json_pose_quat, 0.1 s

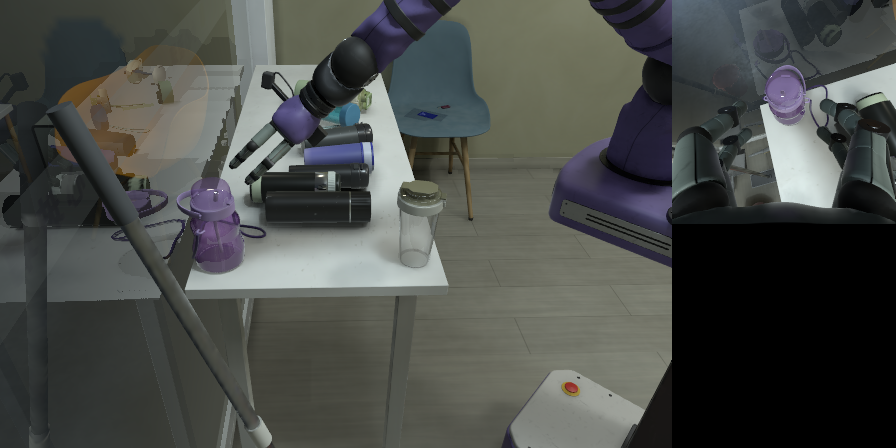R 563 508 229, 56 42 -71, 50 -86 -11, 81, tips 18 -49 147, 18 48 147, -18 49 147, -18 -48 147. Camera -112 1018 651, 57 -61 -56, -73 -69 0
{"arm": {"position": [0.563, 0.508, 0.229], "rotation": [0.147, -0.898, -0.223, -0.350], "gripper": 0.081, "thumb": [0.018, -0.049, 0.147], "index": [0.018, 0.048, 0.147], "middle": [-0.018, 0.049, 0.147], "ring": [-0.018, -0.048, 0.147]}}

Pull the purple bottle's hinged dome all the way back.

{"arm": {"position": [0.592, 0.531, 0.218], "rotation": [0.094, -0.902, -0.201, -0.370], "gripper": 0.082, "index": [0.018, 0.049, 0.147], "ring": [-0.018, -0.049, 0.147]}}
